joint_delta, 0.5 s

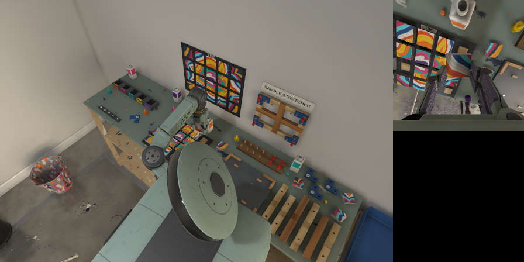R joints -86 108 78 89 72 101 -17, 636 330 140, 1 0 -100, 18 -98 0, 49. Torso joints 608. Base. Camera -84 -145 1162, 52 36 -77, 53 -85 -4

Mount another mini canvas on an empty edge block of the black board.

R410433510633547466656492 B500500500
